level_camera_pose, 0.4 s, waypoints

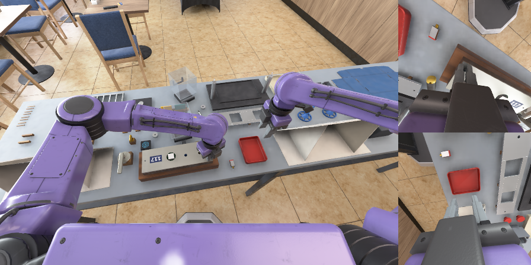R 253 499 330, 0 100 1, -18 -1 98, 34. L 43 597 266, 0 100 0, -86 0 -51, 8. Base. Head 0 57. Camera 683, 0 84 54, 100 0 0
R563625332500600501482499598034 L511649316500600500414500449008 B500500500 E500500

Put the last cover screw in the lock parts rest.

L511649316500600500496500400000
